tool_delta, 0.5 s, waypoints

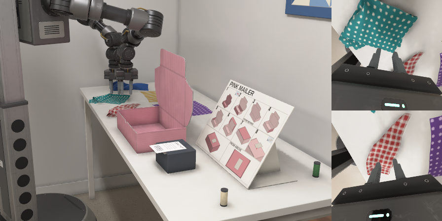R -198 529 2067, -2 100 7, 95 0 30, 33. L -275 567 2226, -1 100 0, 97 1 -23, 33. Base. Camera 1412, 0 29 96, 100 -1 0

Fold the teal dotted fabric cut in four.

R488492500500499507500 L497509508500501512500 B500500500
